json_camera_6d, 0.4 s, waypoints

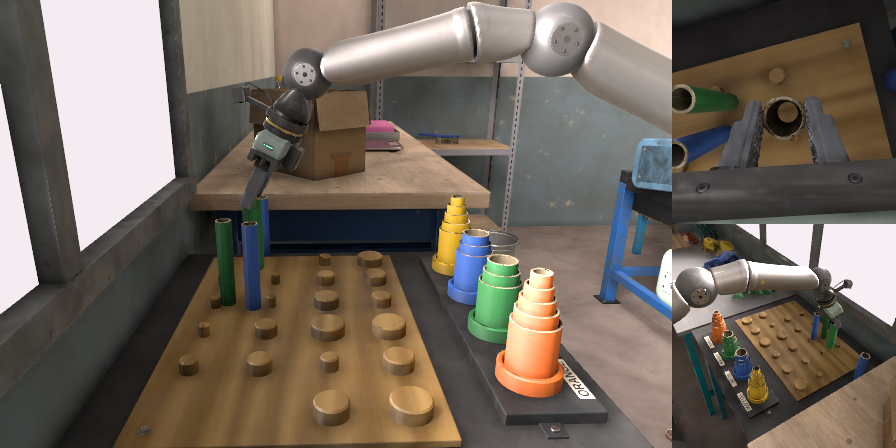R -142 -44 836, -45 83 32, 13 -30 95, 32. Base. Camera 363, 0 -95 -30
{"arm": {"position": [-0.142, -0.044, 0.836], "rotation": [-0.883, -0.469, -0.023, 0.132, -0.297, 0.946], "gripper": 0.032}, "base": [0.000, 0.000, 0.000]}

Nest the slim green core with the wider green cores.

{"arm": {"position": [-0.015, -0.079, 0.759], "rotation": [-0.856, -0.506, 0.103, 0.281, -0.290, 0.915], "gripper": 0.029}, "base": [0.000, 0.000, 0.000]}
